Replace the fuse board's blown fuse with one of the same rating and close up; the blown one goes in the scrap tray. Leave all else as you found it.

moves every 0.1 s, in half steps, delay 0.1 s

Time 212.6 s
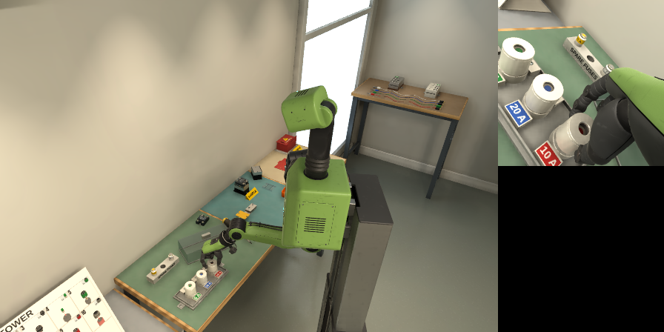C532 R469794522500600500401500515017t504524625i527567625m507545569r490542561e566750516

Rt515518495i493483495
Rt513520495i496482495
hold
Rt503499499i498502500
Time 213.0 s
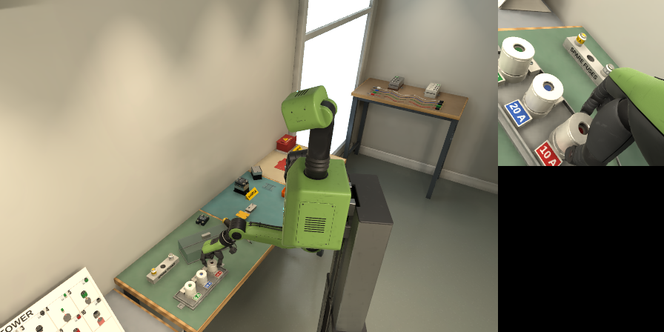C532 R469794522500600500401500515022t515521625i516571625m507545569r490542561e566750517

Rt501496499i498504500
Rt499496499i500504499
Rt492498500i507502500
Rt484502500i515498500
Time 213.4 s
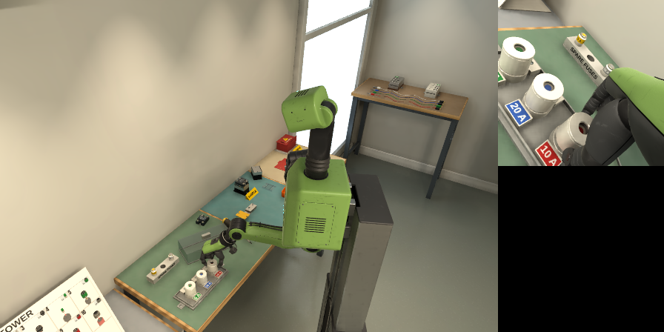C532 R469794522500600500401500515028t516517624i515574625m507545569r490542561e566750517

Rt481507500i518493500
Rt486509500i513491500
Rt497511500i504489499
Rt507516500i494485497
